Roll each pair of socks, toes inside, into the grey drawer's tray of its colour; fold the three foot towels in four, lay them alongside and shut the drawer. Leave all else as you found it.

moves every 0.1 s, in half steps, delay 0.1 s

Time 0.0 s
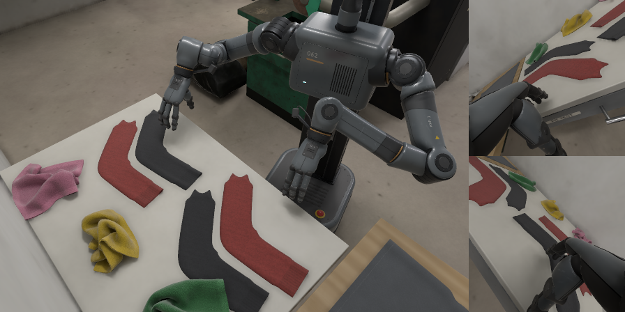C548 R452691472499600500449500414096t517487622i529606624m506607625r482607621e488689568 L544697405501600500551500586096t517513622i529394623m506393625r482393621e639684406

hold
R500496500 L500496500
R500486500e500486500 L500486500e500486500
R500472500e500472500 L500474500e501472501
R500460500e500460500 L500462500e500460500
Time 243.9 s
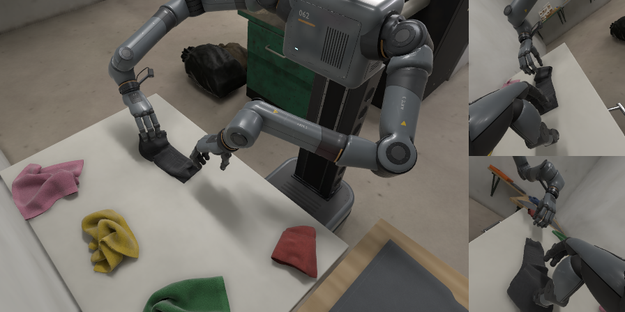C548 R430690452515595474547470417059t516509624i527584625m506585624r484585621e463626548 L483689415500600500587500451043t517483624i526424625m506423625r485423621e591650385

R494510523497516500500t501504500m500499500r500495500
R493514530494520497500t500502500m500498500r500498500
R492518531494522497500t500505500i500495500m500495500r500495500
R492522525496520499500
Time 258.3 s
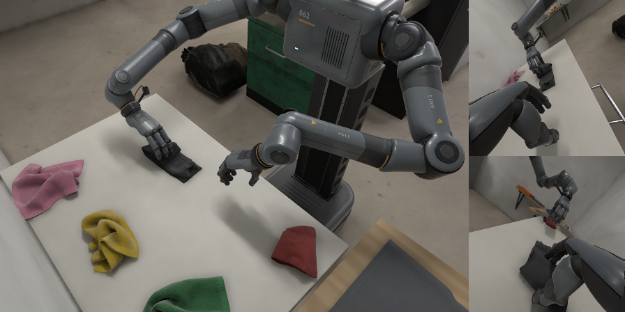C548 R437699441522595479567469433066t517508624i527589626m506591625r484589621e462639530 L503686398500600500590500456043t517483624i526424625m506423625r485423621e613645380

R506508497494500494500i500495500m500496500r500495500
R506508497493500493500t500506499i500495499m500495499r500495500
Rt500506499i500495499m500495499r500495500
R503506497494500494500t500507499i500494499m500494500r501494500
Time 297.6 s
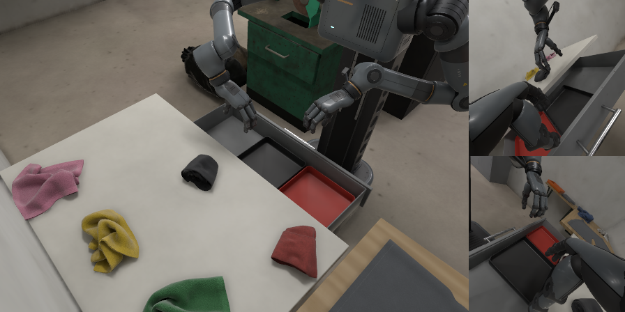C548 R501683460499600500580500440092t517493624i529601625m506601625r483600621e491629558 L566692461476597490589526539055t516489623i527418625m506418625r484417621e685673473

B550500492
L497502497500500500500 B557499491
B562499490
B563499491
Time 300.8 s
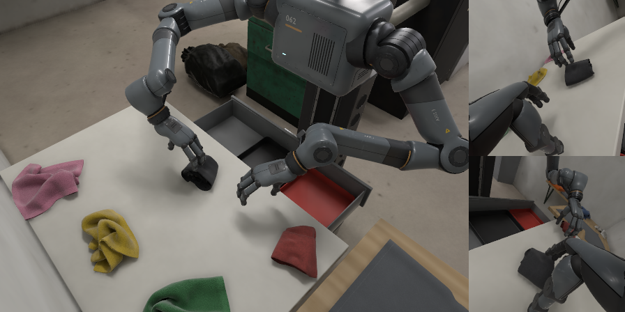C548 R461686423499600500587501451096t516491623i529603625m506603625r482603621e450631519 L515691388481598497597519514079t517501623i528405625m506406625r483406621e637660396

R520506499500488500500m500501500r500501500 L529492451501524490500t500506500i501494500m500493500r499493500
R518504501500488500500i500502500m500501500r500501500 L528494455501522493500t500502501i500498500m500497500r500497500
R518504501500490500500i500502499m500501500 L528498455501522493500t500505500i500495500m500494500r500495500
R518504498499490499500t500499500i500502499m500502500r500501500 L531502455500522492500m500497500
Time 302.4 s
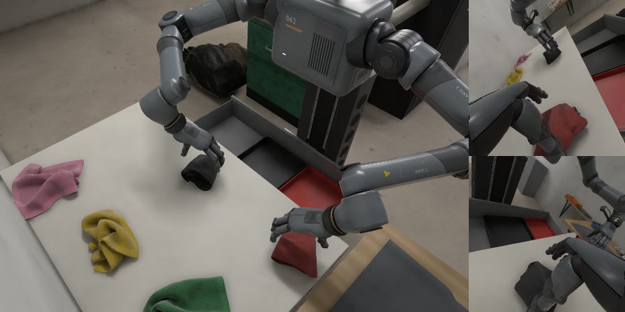C548 R473689422500600499596500473096t517488622i529606624m506606625r482607621e451635513 L539691355500600500592501461096t517513621i529394623m506393624r482393621e640631380

L499500499
R500508500500502500500 L497508497
R499518499 L496516496
R497526497500502500500 L494524495
R497528497500502500500 L494528495
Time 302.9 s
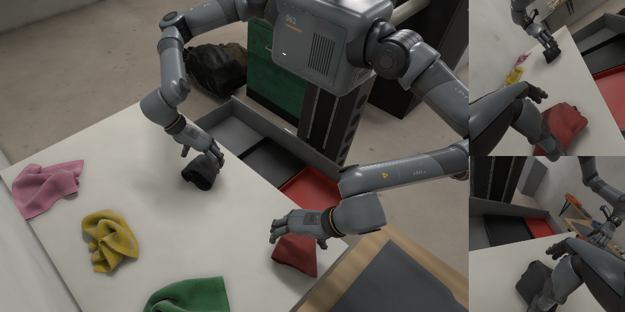C548 R473691422500600500596500473096t517488622i529606624m506606625r482607621e451636513 L539692355500600500592500461096t517513621i529394623m506393624r482393621e639632380

R499528499 L496528496
R500526500 L499528499
R501526501 L499528501
R501526501e501504496 L500526500
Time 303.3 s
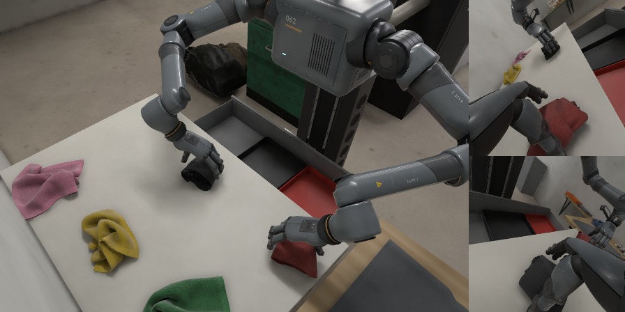C548 R472697421500600500596500472096t517488622i529606624m506606625r482607621e452638513 L538699354500600501592500461096t517513621i529394623m506393624r482393621e638636380

R500522500 L500522500
R497514500 L500516500
hold
hold
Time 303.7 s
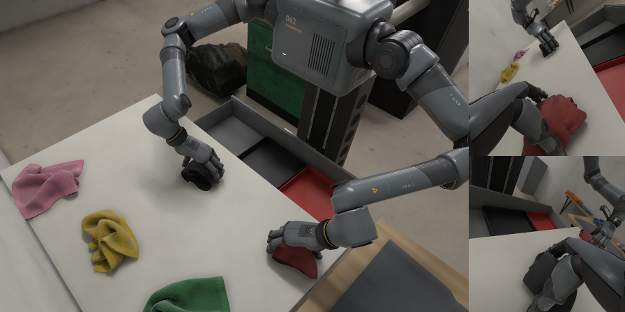C548 R472702421500600500596500472096t517488622i529606624m506606625r482607621e453639512 L538703354500600500592500461096t517513621i529394623m506393624r482393621e637638380

L501500501i500501500r500501500
hold
L500500500
Rt500501501i500498501m500499500r500498500 Lt500498501i500501500m500502500r500502500
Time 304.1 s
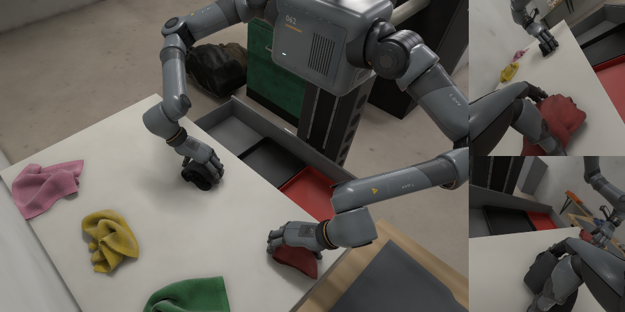C548 R472702422500600500596500472096t517488622i529606624m506606625r482607621e453639512 L538704354500600500592500461096t517513621i529395624m506393624r482394622e637638381

Rt500504501r501494500
Rt500502501r500498500 Lt500496501i500503501m500504500
Rt500504501m500499500r500495500 Lt499497501r500502499
Rt500507502i500497501m500497500r500496500
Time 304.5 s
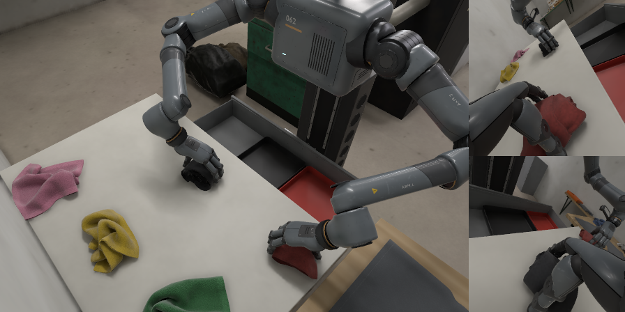C548 R472702422500600500596500472096t517490623i529604624m506605625r482603621e453639512 L538704354500600500592500461096t517511622i529397624m506396624r482396622e637638381

Rt500511502i500494502m500496500
Rt500511502i500493502m500495500r500497500 Lt500497500i500504500m500504500r500502500
Rr500498500 Lt500498501i500503501m500502501r501507500
Rt500505501i500496501m500497500r500497500 Lt500494502i500504501m500503501
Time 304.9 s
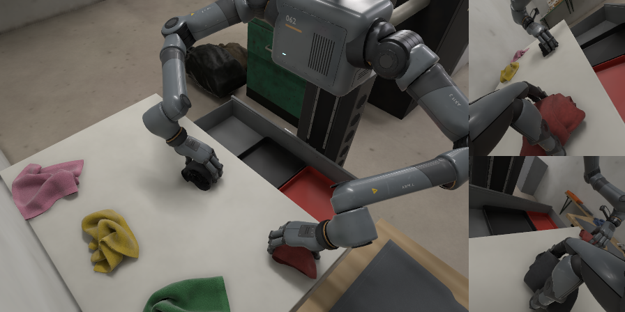C548 R472702422500600500596500472082t517501625i528598626m506601625r483598621e453639512 L538704354500600500592500461092t517508623i528400625m506399624r482398621e637638381

Rt500504500m500498500 Lt500490502i500505501m500503500r501506500
Ri500498500 Lt500490502i500506501m500503500
Lm500503500
Rt500501500i500499500m500498500r500499500 Lt500495501i500504500m500503500r500502500
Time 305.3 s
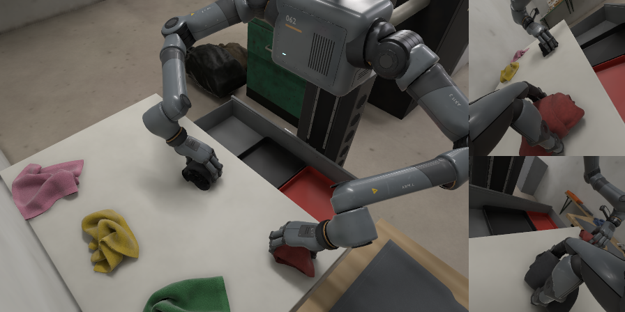C548 R472702422500600500596500472075t518506626i528595627m506599625r483596621e453639512 L538704354500600500592500461078t517499625i528406626m506402625r483405621e637638381

Rt500502500i500498500r500498500
Rm500498500 Lt500497500r500502500
Rr500498500 Lt500497500i500501500m500501500r500502500
Rm500499500 Li500501500m500501500
Rt499501499i500499499m500499500r500498500 Li500502500m500502500r500502500
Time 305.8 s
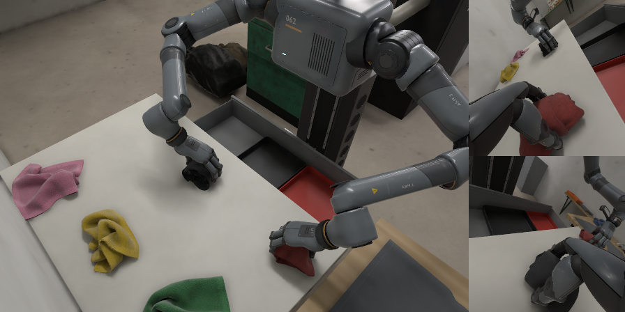C548 R472702422500600500596500472071t518508625i528593627m506596625r483594621e453639512 L538704354500600500592500461070t517494626i528409626m506405625r483408621e637638381

hold
Rt500502499m500498500 Lt500499499
Rt500503500i500498500m500496500r500497500 Lt500498499
Rt500504500i500496500m500495500r500496500 Li500502500m500501500r500501500
Rt500505500i500495500r500495500 Lt500497500i500503500m500502500r500502500
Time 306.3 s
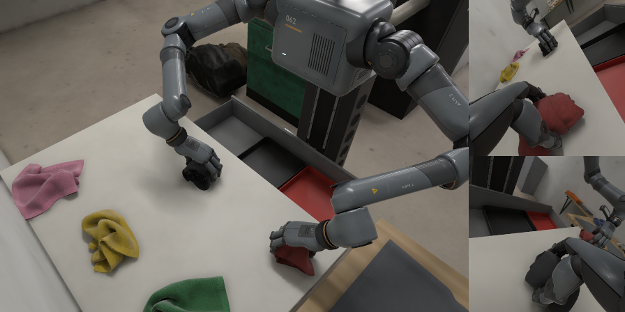C548 R472702422500600500596500472066t517510625i528591626m506594625r483592621e453639512 L538704354500600500592500461068t517493625i527410626m506406625r483409621e637638381

Rm500497500 Lt500497500i500504500m500503500r500503500
Rt500504499i500496500m500496500r500496500 Lm500503500r500503500
Rt500505499i500496500m500496500r500496500 Lt500497500i500503500m500503500r500503500
Rt500505499i500495500m500495500r500495500 Lr500503500
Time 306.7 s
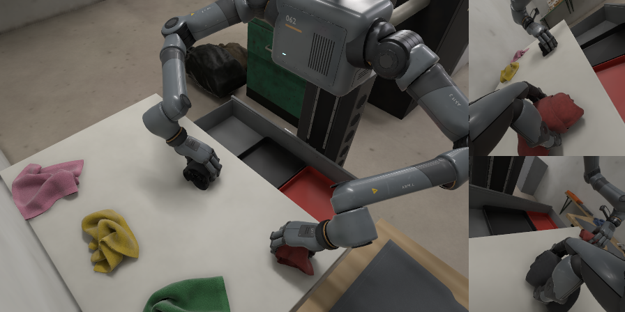C548 R472702422500600500596500472057t517514624i527586626m506589625r484587621e453639512 L538704354500600500592500461063t517490625i527413626m506409625r484412621e637638381

Rt500506499i500494499m500495499r501494500 Lt500497499i500503500m500503500
Rt500506499i500494499m500494499r501494500 Lt500497499r500502500
Rt500506499i500494499m500494500r501494500 Lt500497499i500503499m500503500r500503500
Rt500505499i500495499m500494500r501494500 Lt500495499i500506499m500505500r500505500
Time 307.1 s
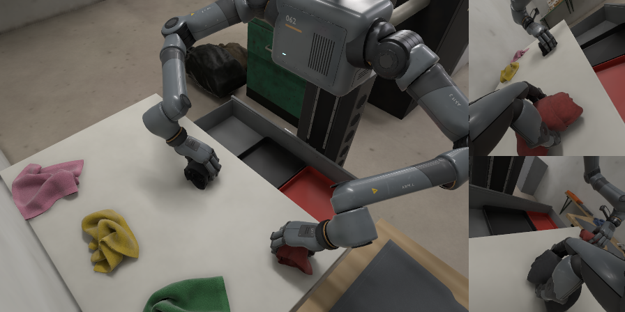C548 R472702422500600500596500472044t517520623i526579625m506583624r484580621e453639512 L538704354500600500592500461057t517487624i527415625m506412625r484415621e637638381

Rt500502500i500497500r501494500 Lt500494499i500506499m500506499r501506500
Ri500498500m500496500r500495500 Lt500493499i499507500m500507500r501507500
Rr500496500 Lt500493499i499507500m500507500r501507500
Rt500499500r500497500 Lm500506500r501506500
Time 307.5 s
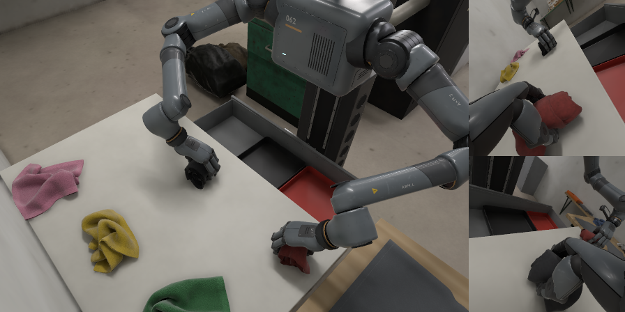C548 R472702422500600500596500472038t517523623i526576624m506577624r485574621e453639512 L538704354500600500592500461045t517482623i526422625m506419624r485422621e637638381

Rr500497500 Li500504500m500505500r501506500
Ri500499500m500499500 Li500503500m500504500r500505500
Li500503500m500503500r500505500
Lm500503500
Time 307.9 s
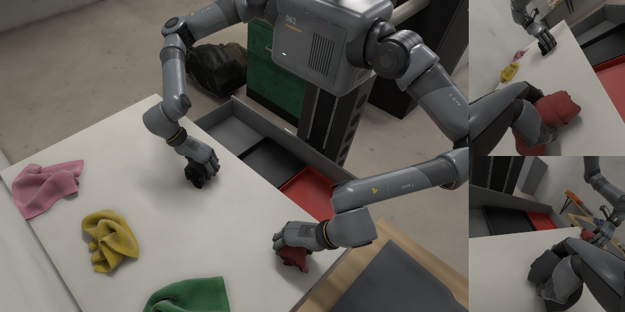C548 R472702422500600500596500472038t517521623i526575624m506576624r485571621e453639512 L538704354500600500592500461037t517479623i526426625m506425624r485428621e637638381

Lr500503500
hold
Rt500500501 Lr500502500
Lt500500501m500501500
hold
Rr500499500 Lr500501500
Li500502500m500501500
Rm500499500 Lr500502500
Rr500499500 Lm500501500
Lm500501500
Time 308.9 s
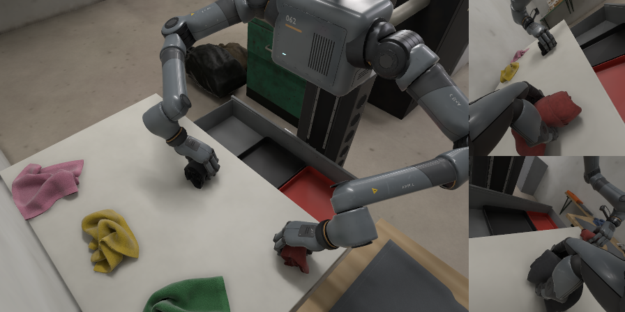C548 R472702422500600500596500472038t517521624i526575624m506575624r485570621e453639512 L538704354500600500592500461035t517480624i526428625m506428624r486434621e637638381

hold
hold
Lm500501500
hold
hold
Li500502500
Lt500498500r500501500
hold
hold
Lm500501500
Lr500501500
hold
Lt500498499
hold
Li500502500
Lt500498500
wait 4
R500494500 L500496500t500499500i500500499r500499500
R500490500t500499499i500501500m500501500r500503500 L500490500i500499500m500499500r500496500
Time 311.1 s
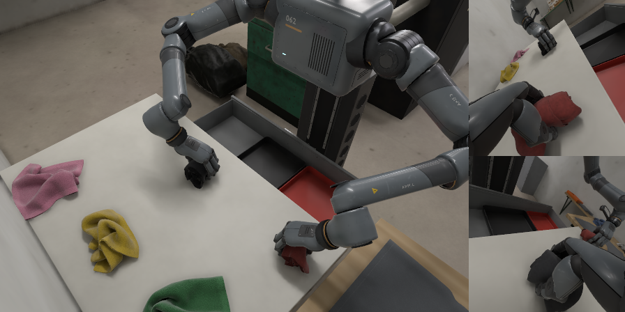C548 R472702422500600500596500472038t517521624i526575624m506575624r485570621e453639512 L538704354500600500592500461032t517479624i526430625m506430624r486435621e637638381

R500484500t500495499i500503500m500504500r499508500 L501482501t500505500i501493500m500493500r499488500
R501480501t500496500i500502500m500502500r499507500 L501478501t500501500i500497500m500497500r499492500
R503476500t500495500i500503500m500503500r499506500 L501476501t500507500i501493500m500494500r499490500
R503474500 L501476501
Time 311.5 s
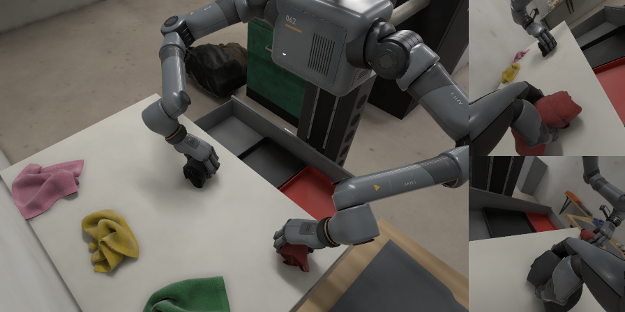C548 R472699422500600500596500472044t517517623i526577624m506578624r485576621e452638513 L538700354500600500592500461040t517481624i526425625m506425625r485426621e638637380

R501474501i500501500 L501476501t500504500i500497500
R503476503500502500500 L500476503t500501500
R507476504500504500500 L502476510500502500500
R514476505501506499500 L505476515500504500500e507478498
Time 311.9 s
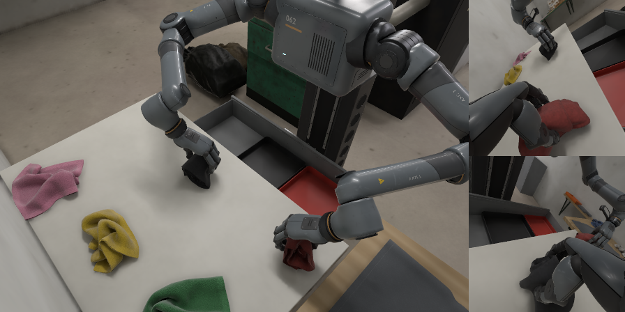C548 R473693422500600500596500471048t517515623i526579624m506579624r485579621e452636513 L538695355500600500592500461048t516486624i526422625m506422625r485421621e639634380

R524476506501510499500 L508476521500508500500
R531476507500512500500 L509476528500510500500
R533476509500514500500 L511476532500510500500
R534478510500516500500 L511480532500510500500
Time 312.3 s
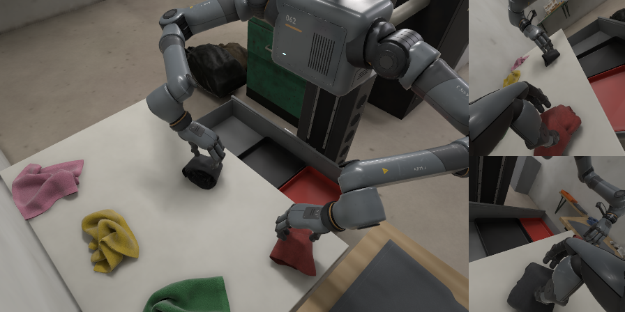C548 R477688423500600500594500465048t517515623i526579624m506579624r485579621e451634517 L540690359499600500590500457047t517485624i526422625m506422625r485421621e641629380

R530484509499514499500 L508484529500510500500
R524488506499510499500 L506488522501508499500
R514492502 L503492514
R506498500500502500500
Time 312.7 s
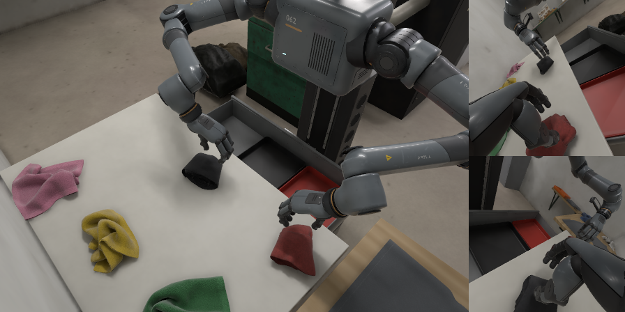C548 R484684425500600500590500455048t517515623i526579624m506579624r485579621e451633521 L542686365500600500587500450047t517485624i526422625m506422625r485421621e643626381

R500500500
hold
hold
hold
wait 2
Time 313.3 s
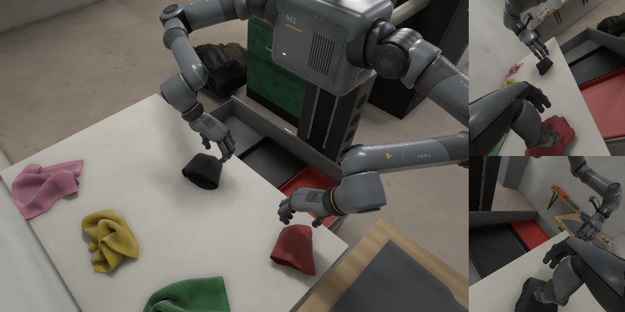C548 R485684425500600500589500455048t517515623i526579624m506579624r485579621e451633521 L542686366500600500587500450047t517485624i526422625m506422625r485421621e643626381

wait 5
Lt500504500i501494499m500498500
Lt500519500i502478497m500486499r499493500
Lt500535495i503466492m500472496r498477498
Lt500543486i504460486m500457488r497464493
Lt501533485m500462485r496459485
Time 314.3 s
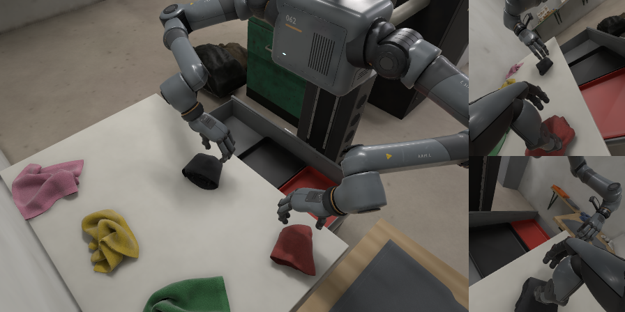C548 R485684425500600500589500455048t517515623i526579624m506579624r485579621e451633521 L542686366500600500587500450080t516502624i528402622m506409624r484413621e643626381

Lt501519487i502481488r497470486
Lm500488492
Lt500504496r499493495
Lt500502498
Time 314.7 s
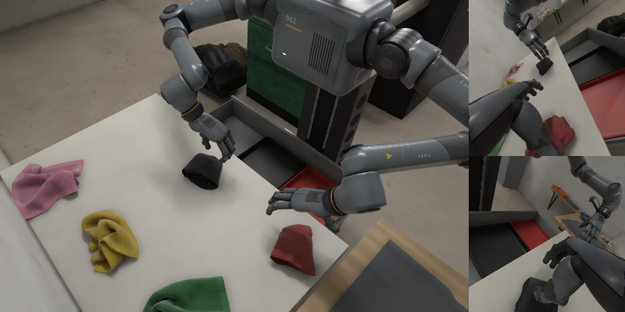C548 R485684425500600500589500455048t517515623i526579624m506579624r485579621e451633521 L542686366500600500587500450096t517535608i532372608m506371609r480372607e643626381

hold
Rt500494501i501508500m500503500
Rt499478500i503526496m500517499r499509499
Rt500463494i504537491m500532495r498522498
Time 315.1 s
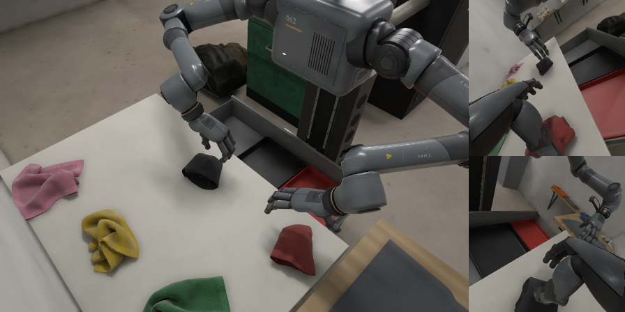C548 R485684425500600500589500455054t517511624i527582625m506581624r485579621e451633521 L542686366500600500587500450096t517537607i532371606m506369608r480370604e643626381

Rt500457484i504541483m500541488r496541489
Rt501469484m500535485r496540485
Ri502516489r497529486
Ri501506496m500511493r499514491
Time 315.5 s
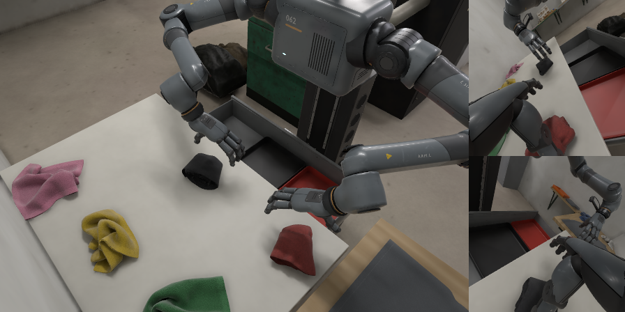C548 R485684425500600500589500455096t518478617i531626609m506624612r480621610e451633521 L542686366500600500587500450096t517537607i532371606m506369608r480369604e643626381

Rt499488491r499506496
hold
Rt500498498
R496502499t500501500i500498501m500498501r500499501 L498502496500498500500t500499500r500502501
R489506495500496500500t500501500 L495504487500496500500t500497502i500502501m500501500
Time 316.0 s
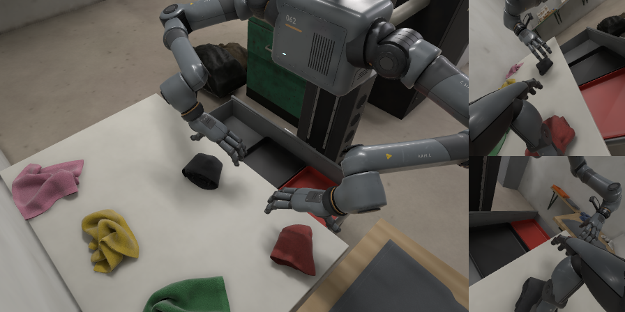C548 R485684425500600500589500455096t517464607i532630607m506631608r480630604e451633521 L542686366500600500587500450096t517537607i532371606m506369608r480369604e643626381

R480510492500492500500t500503502i500496503m500496503r500496503 L492508479500492500500t500496503i500504504m500504504r500504504
R473514488500490500500t500502501i500498501m500499500 L489514473500488500500t500498501i500501501m500501501
R471518487500490500500i500500501m500499501r500498501 L486518471500488500500t500499501r500500501
R470522488501490501500t500504504i500496503m500496504r500496504 L488518469499488501500t500497504i499504504m500505504r501505504
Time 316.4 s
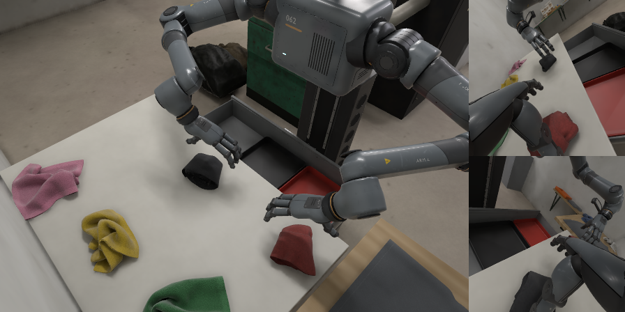C548 R481686423500600499591500459096t517466608i531627609m506628610r480627607e451634519 L540688362500600501589500455096t517534609i531373609m506371610r480373607e642628381

R474524490501490501500t500504505m500496504r500496504 L489520473499488501500t500496505m500505504r501506504
R480522492500492500500t500504505i499495504m500495504r500496504 L494522480500492500500t500495505m500505504
R486524495500494500500t500505504i500496503m500495504r501494504 L495524487500494500500t500494504i499506505m500505504r501505504
R491528497t500505503i500497503m500495504e501504493 L497528494i499506505m500504504r500504503
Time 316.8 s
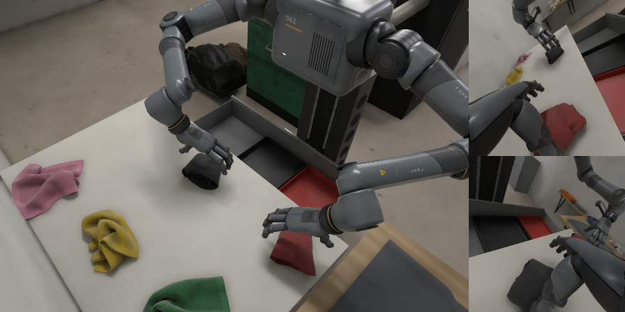C548 R475691421500600500594500466096t517470613i531623612m506624613r480623611e452636514 L538692356500600500593500462096t517530613i531377612m506376613r480378611e639632380

R497530500500498500500i500496503m500495504r501495504 L498530496i499507505m500505504r500504503
R499532501i500496503m500496503 L500534497i499506504m500505504r500504503
R499532501499498501500i499495503m500496502r500497502 L499534499500498500500i499505503m500506504r500504503
R500528500i500496503 L500530500t499499501
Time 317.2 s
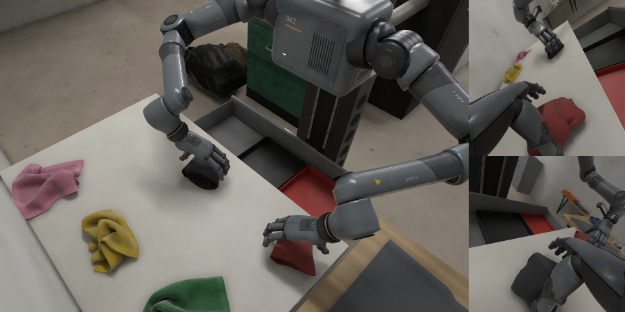C548 R474697421500600500595500468096t517475616i531619615m506619618r481618615e452638513 L537699355500600500593500464096t517526616i530384618m506381618r481383615e638635380

R500520500t499498499i500499500 L500520500t499502499i500503501m500501500
R500510500t499499499i500501500 Lt499497501i500504501m500502500
Rt499501500i500501500m500501500 Lt500498500i500500499m500501500
Rt500505502i500498501m500499500 Lt500496501
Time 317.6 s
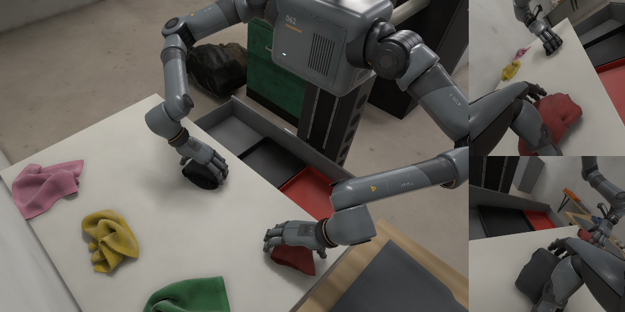C548 R474702421500600500595500468096t517474616i530616617m506616619r481616616e453640512 L537704355500600501594500465096t517525616i530388620m506385620r481386617e637638381

Rt500503501i500498502m500500501 Li500497499m500499500
Rt500503501i500497501m500499500r500497502 Lt500498501i500501501m500501500r500503502
Rt500503501i500497502m500497502 Lt500497501m500503502
Rm500499500r501495503 L500502500t500497501i500500499m500501500
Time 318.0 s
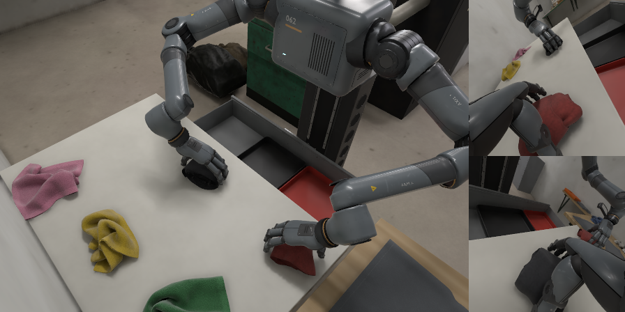C548 R474702421500600500595500468096t517478617i530614619m506616619r481615616e453640512 L537704355500600500594500465096t517521618i530387619m506386620r481387618e637638381

Rt500501500i500500501m500499501r500499501 Lt500492503i500502501m500501501
Rt500502501i500499500r500497502 L500500500t500499501i500499500m500499500
Rt500506502i500497501m500498501r500497502 Lt500498501i500501501m500501501
Rt500499500i500497501m500501500r500499500 Lt500494502i500504502m500503501
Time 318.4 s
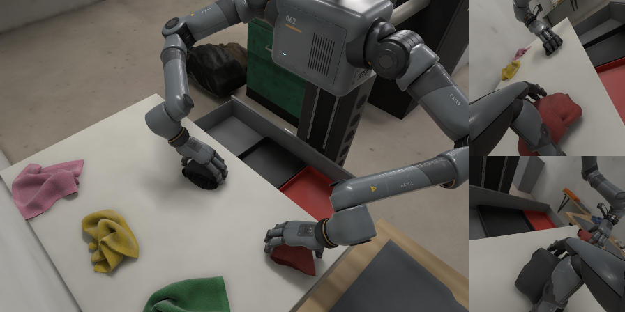C548 R474702421500600500595500468096t517481618i530612620m506614620r482612619e453640512 L537704355500600500594500465096t517516620i530388620m506387621r482389619e637638381

Rt500502501i500496502m500499500r500496502 Lt500501500i500499500m500501500
Rt500498500i500501500m500499501r500499500 Lt500498501i500501500r500503501
R500502500t500501500m500499500r500498501 Lt500503499i500499500m500500501
Rt500505502i500499501m500498501r500498501 Lt500501500m500499500r500503501
Rt500502501i500498501m500497502r500501500 Lt500496501i500503501m500501500
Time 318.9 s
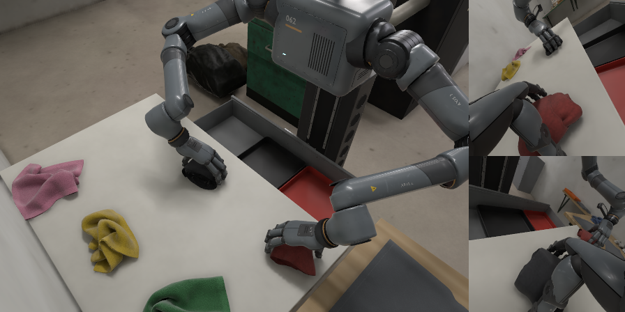C548 R474702421500600500595500468096t517482619i530611621m506613621r482609620e453640512 L537704355500600500594500465096t517515620i530390621m506388622r482391620e637638381

Rt500502501m500499500r500498501 Lt500501500i500502501m500502501
Rt500507502i500496501m500498500 Lt500499500m500501500
Rt500512503i500493502m500497500r500497501 Lt500496501i500503501m500502501
Rm500497501 Lt500500501i500501501m500501501
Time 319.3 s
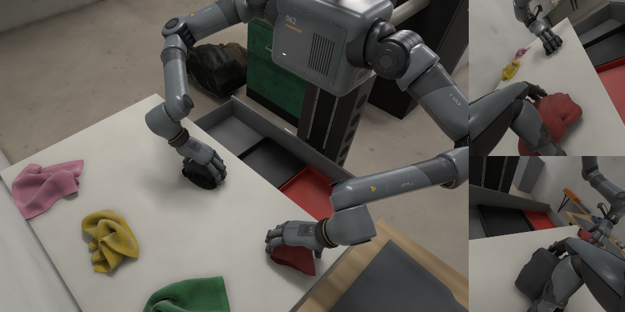C548 R474702421500600500595500468096t517486621i529608622m506611622r482607621e453640512 L537704355500600500594500465096t517514621i529391622m506390622r482392620e637638381

Lm500499500
Rt500503502i500497502m500497502r500496500 Lt500496501i500503501m500501500
Rt500500501i500499501 Lt500498501i500504502m500504502r500503501
Rt500497500i500501500r500499500 L500502500i500501501m500501501
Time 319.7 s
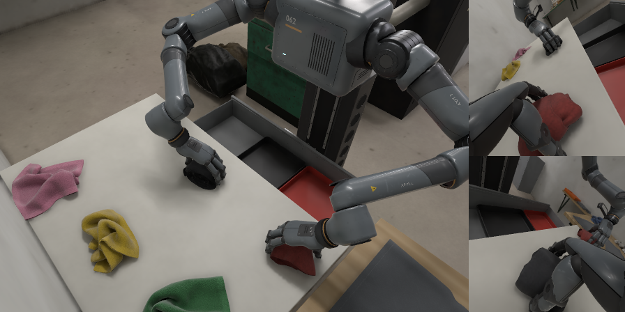C548 R474702421500600500595500468092t517496623i529602624m506608623r482605621e453640512 L537704355500600500594500465096t517513622i529393623m506390623r482392620e637638381

Rt500493498i500503499m500500501r500503500 Li500501501m500504502
Rt500492498i500504499r500504500 L500500500
hold
Lm500501500
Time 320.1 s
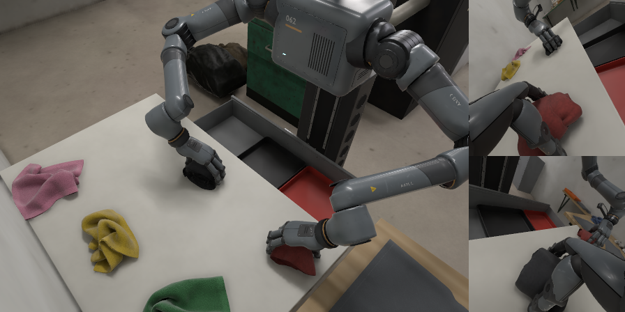C548 R474702421500600500595500468096t517491623i529605624m506607624r482606621e453640512 L537704355500600501594500465096t517512622i529395624m506394625r482394621e637638381

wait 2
Rr500496500 Lt500497501i500502501m500503500r500503500
Rt500504501i500497501m500498500r501494500 Lt500498501i500504501m500501500r501507500
Rt500509503i500494502m500497501 Lt500501500i500502501m500501500r500501500
Rt500513503i500493502m500495501 Lt500499500i500499500r500502500
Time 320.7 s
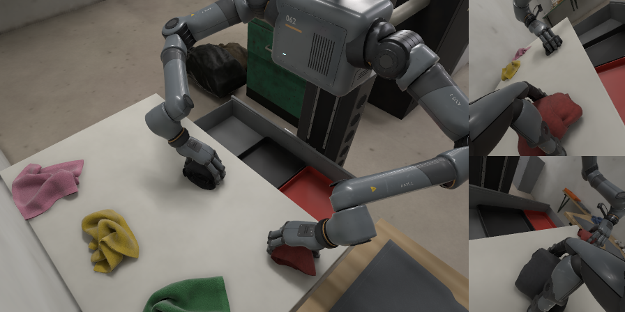C548 R474702421500600500595500468096t517490623i529604624m506606625r482602621e453640512 L537704355500600500594500465095t517510623i528400625m506397625r483399621e637638381

Rt500511503i499492502m500493500r501494500 Lt500493502i500501500m500503500r500504500
Rt500504501i500496501m500495500 Lt500487503i500504501m500505500
Rt500499500i500499500 Lt500485503i500507501m500505500
Rt500497499i500501499r500497500 Lt500492502i500503501r500502500
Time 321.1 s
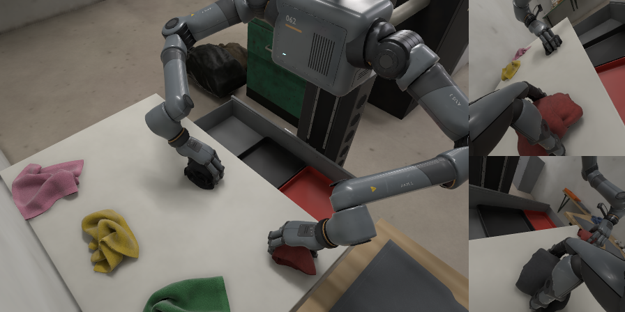C548 R474702421500600500595500468082t517500625i528597626m506599625r483596621e453640512 L537704355500600500594500465084t517502625i528402626m506400625r483403621e637638381

Rt500501500i500499500m500499500 Lt500493501i500504500m500503500r500503500
Rt500503501i500498500 Lt500495500i500503500m500503500
Rt500507501i500496500m500497499 Li500504500
Rt500509501i500495500m500497500 Lt500497500m500502500r500502500
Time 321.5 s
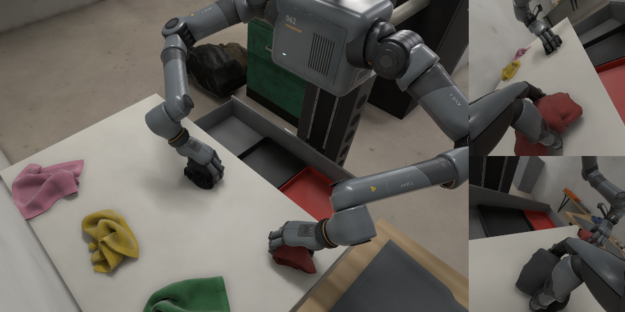C548 R474702421500600500595500468081t517499625i528596626m506598625r483595621e453640512 L537704355500600500594500465071t517493626i528408626m506404625r483405621e637638381

Rr500499500 Lt500498500i500502500m500502500r500502500
Rt500506500i500497500m500497500r500498500 Lt500498500m500502500r500502500
Ri500497500r500497500
Rt500503499i500497500 Lt500498499i500502499m500502500r500502500
